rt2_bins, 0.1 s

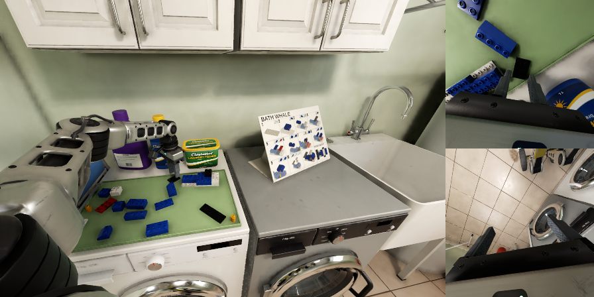R 278 -292 1087, 0 0 -100, 0 100 0, 110. L 458 569 895, 0 0 -100, 10 99 0, 35. Base. Head 36 29. Camera 113 53 1332, 71 52 -48, 59 -81 0

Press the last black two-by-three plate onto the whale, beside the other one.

0 128 128 128 128 128 128 0 128 128 124 128 128 128 173 128 128 128 128 128
